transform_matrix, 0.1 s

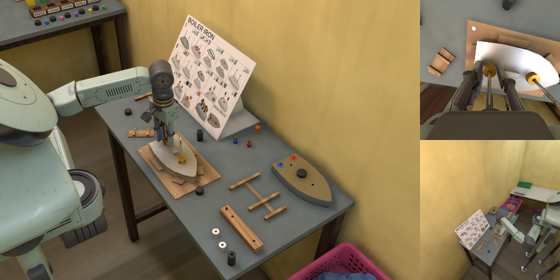R 603 252 66, 0 1 -100, 20 -98 -1, 31. Base. Camera 122 -726 1023, 41 62 -67, 83 -55 0
matrix: 0.980 0.198 -0.003 0.603 0.198 -0.980 0.008 0.252 -0.001 -0.008 -1.000 0.066; gripper: 0.031
base: 0.000 0.000 0.000

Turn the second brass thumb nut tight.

matrix: 0.744 0.668 0.002 0.603 0.668 -0.744 0.003 0.252 0.003 -0.001 -1.000 0.067
